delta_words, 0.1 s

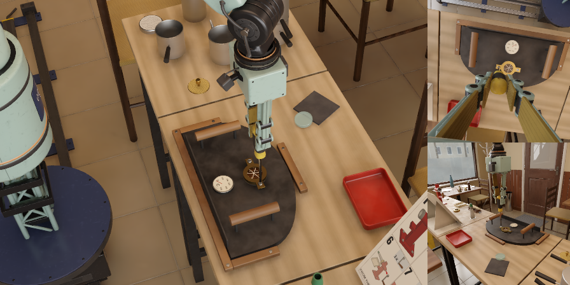R 24 1194 1024, 0 100 0, -32 0 95, 31. Camera 1411, -5 76 64, 100 6 0

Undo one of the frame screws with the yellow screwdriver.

R right 0 tipaway 0 close 11
